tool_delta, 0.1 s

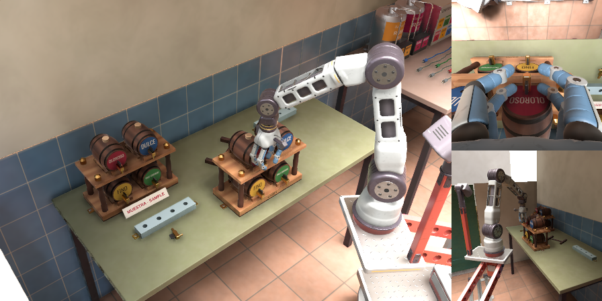R 153 1088 1288, 2 100 0, -77 2 -64, 36, tips 19 -26 146, 18 26 147, -18 26 147, -18 -25 146. Base. Camera 1329, 0 63 78, 100 0 0

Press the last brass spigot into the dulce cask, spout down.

R515503489500500500507t500497500i500504500m500504500r500496500
